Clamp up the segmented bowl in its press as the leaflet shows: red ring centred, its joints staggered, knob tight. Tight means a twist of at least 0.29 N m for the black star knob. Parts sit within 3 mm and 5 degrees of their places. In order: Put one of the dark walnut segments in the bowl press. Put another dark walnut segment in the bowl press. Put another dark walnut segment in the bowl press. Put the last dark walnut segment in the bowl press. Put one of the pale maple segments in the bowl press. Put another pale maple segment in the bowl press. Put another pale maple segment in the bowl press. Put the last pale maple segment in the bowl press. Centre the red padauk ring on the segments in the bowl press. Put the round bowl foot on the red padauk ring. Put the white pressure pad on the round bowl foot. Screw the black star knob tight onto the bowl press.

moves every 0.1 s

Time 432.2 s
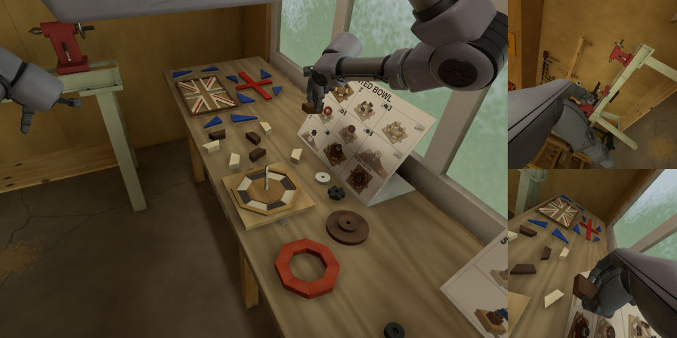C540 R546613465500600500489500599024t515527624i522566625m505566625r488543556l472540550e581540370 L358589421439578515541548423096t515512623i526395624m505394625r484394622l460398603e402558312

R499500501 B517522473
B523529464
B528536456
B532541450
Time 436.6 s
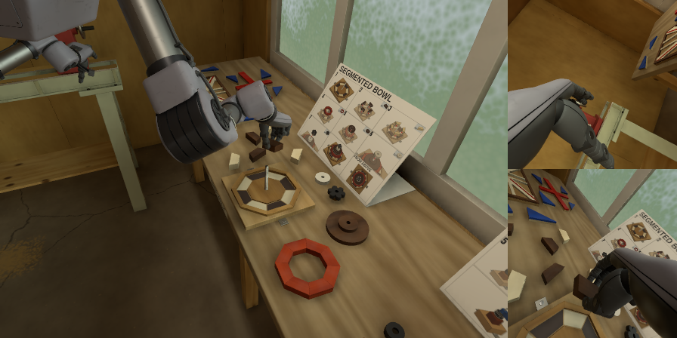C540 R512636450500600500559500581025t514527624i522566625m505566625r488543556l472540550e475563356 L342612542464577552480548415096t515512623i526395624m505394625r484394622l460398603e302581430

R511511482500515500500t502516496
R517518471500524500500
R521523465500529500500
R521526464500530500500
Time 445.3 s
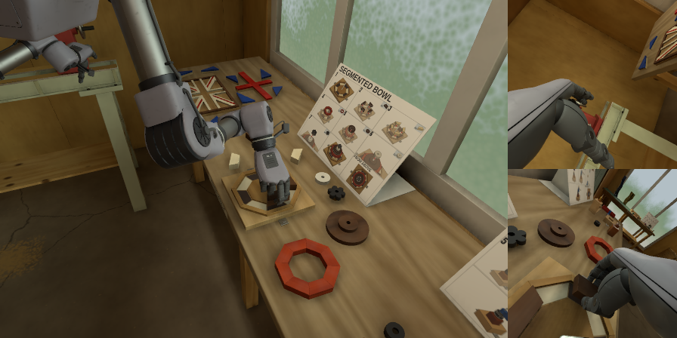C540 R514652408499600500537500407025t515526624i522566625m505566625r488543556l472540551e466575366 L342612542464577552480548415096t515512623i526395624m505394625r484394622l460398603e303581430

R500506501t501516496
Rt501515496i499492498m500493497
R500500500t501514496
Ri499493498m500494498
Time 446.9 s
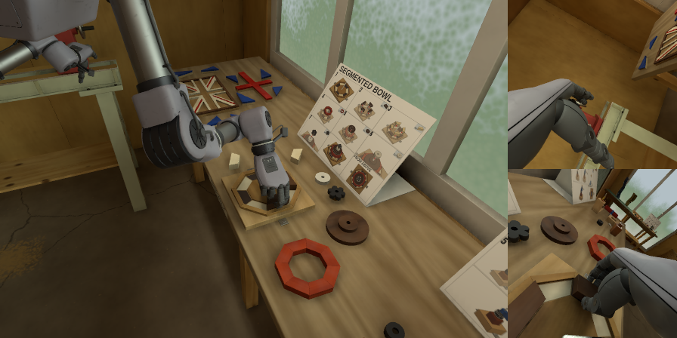C540 R514655408500600500539500408025t515526624i522566626m505566625r488543556l472540551e464576368 L342612542464577552480548415096t515512623i526395624m505394625r484394622l460398603e302581430

R502504497
R502503496t502514497i500493498m500494498
R501505497t502513497
R500505498m500495498
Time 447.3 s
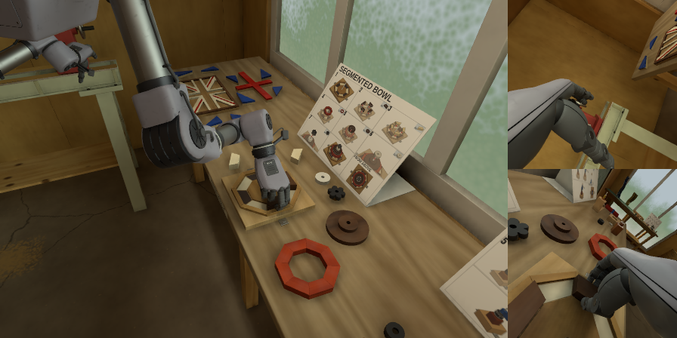C540 R515657408500600501539501408025t515525624i522565625m505565625r488543556l472540551e464576368 L342612542464577552480548415096t515512623i526395624m505394625r484394622l460398603e302581430

Ri500494498m500496498
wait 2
Rt500508498i500497499m500498499
R501500499t500499500i500500501m500499500
R501499499i500501500m500501500
hold
R500499499t501500500i500501500m500502500
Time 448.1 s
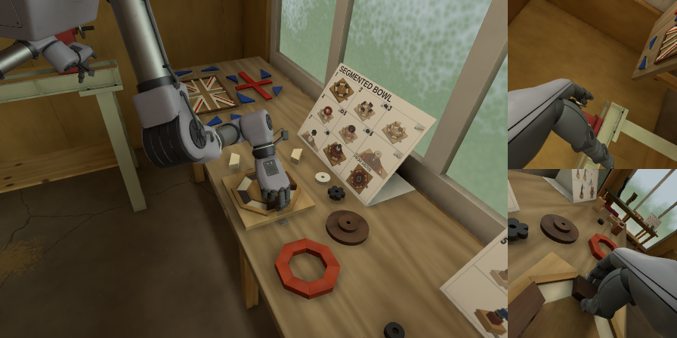C540 R515657408500600501539501408028t515523625i522566625m505566625r488543556l472540551e464577368 L342612542464577552480548415096t515512623i526395624m505394625r484394622l460398603e303581430

R500497500i500502500
R500487500t500496500i500505500m500505500
R500476500t500492500i501509500m500509501r500498504l500499504
R500464499i501510500m500509501r500497506l501497505
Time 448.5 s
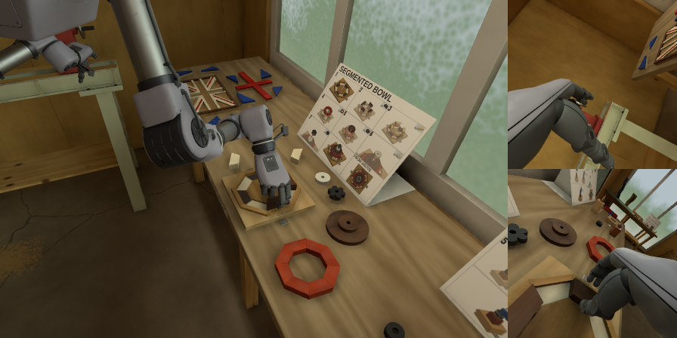C540 R515652408500600501539501408037t515519625i523571625m505571625r488542557l472540551e465574365 L342612542464577552480548415096t515512623i526395624m505394625r484394622l460398603e302581430

R500457500500499500500t500497500m500506500r500497507l501498506
R500455504500497500500m500503500r500499506l500499505
R499458510499492501500
R495472527499479501500l500500502
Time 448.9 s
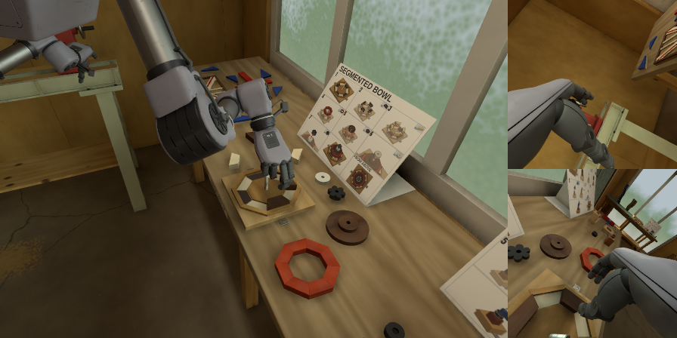C540 R515633409500600500544500410047t515516625i523578625m505577625r489540565l473538558e475565358 L342612542464578552480548415096t515512623i526395624m505394625r484394622l460398603e302581430

R492487544500466500500r500500501
R488497554500459500500
R490500556500456500500
R491502558500457499500
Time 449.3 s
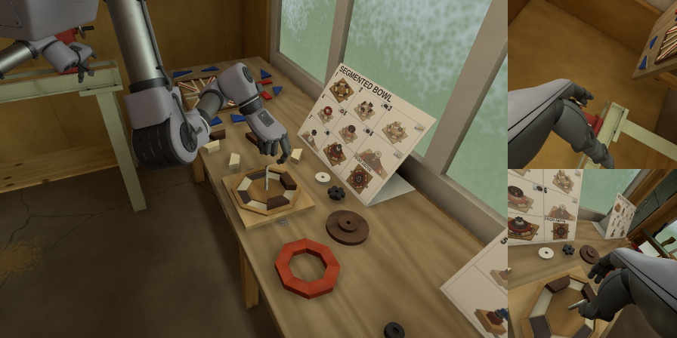C540 R511630429499600500584501446047t515516625i523578625m505577625r489540566l473538559e458578367 L341612542464577552480548415096t515512623i526395624m505394625r484394622l460398603e303581430

R490505561501458499500
R489509562501462500500
R489512561501465500500
R490514561501468499500
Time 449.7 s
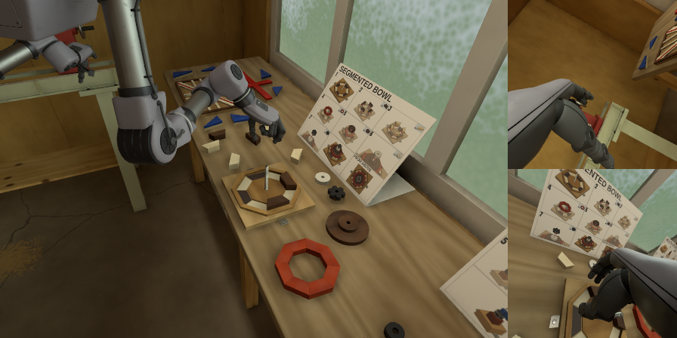C540 R508632451499600499600501493047t515516625i523578625m505578625r489540566l473538559e446585381 L342612542464577552480548415096t515512623i526395624m505394625r484394622l460398603e303581430

R489517562501470499500
R489519561501473500500
R489519559501476500500
R490519556501479500500
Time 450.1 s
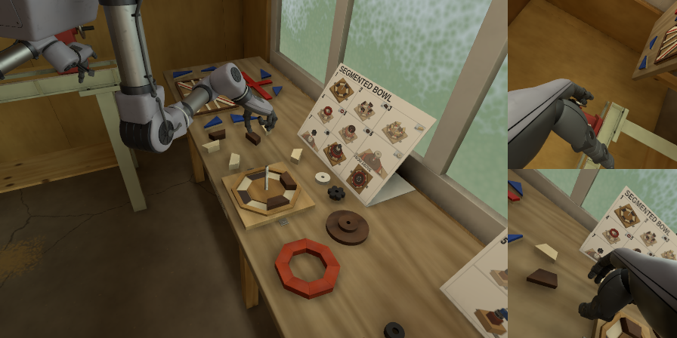C540 R503639476500600499594501533047t515516625i523578625m505578625r489540566l473538559e441590399 L342612542464577552480548415096t515512623i526395624m505394625r484394622l460398603e303581430

R491519553501481500500
R493515541501486500500
R495510527501491500500
R497506513501495500500
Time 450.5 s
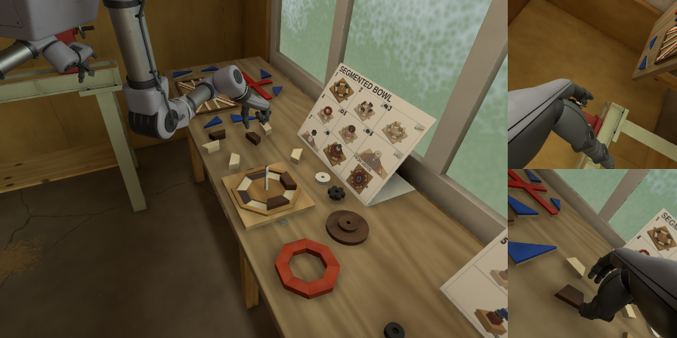C540 R500647496500600499583500556047t515516625i523578625m505578625r489540566l473538559e441590412 L342612542464577552480548415096t515512623i526395624m505394625r484394622l460398603e303581430

R498502505
hold
hold
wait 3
R500501500
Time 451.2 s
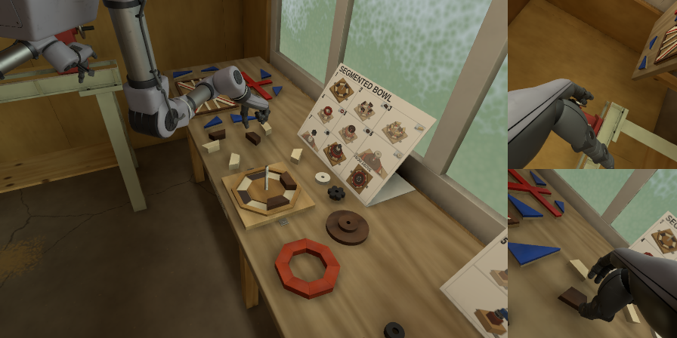C540 R500647498500600500582500557047t515516625i523578625m505578625r489540566l473538559e441590412 L342612542464577552480548415096t515512623i526395624m505394625r484394622l460398603e302581430

hold
hold
hold
R500509501
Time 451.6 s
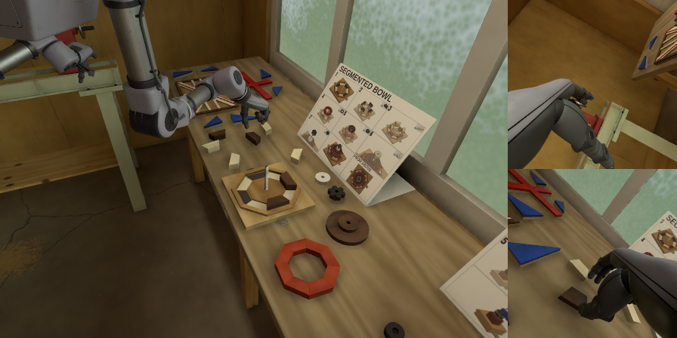C540 R500648498500600500582500557047t515516625i523578625m505578625r489540566l473538559e441590412 L342612542464577552480548415096t515512623i526395624m505394625r484394622l460398603e302581430

R500519501
R499525500
R500524500
R500522500
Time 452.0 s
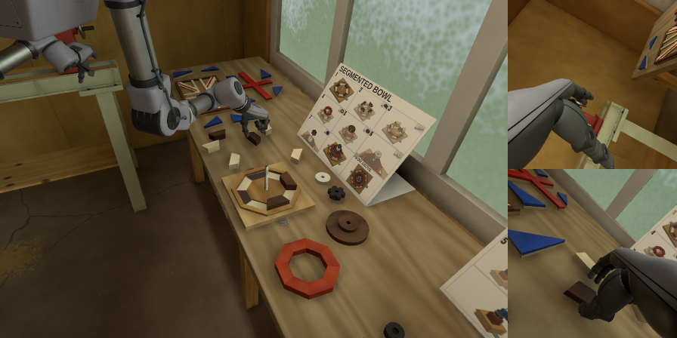C540 R499658498500600500582500557047t515516625i523578625m505578625r489540566l473538559e442590414 L342612542464577552480548415096t515512623i526395624m505394625r484394622l460398603e303581430

R500518500
R500511500
hold
hold
hold
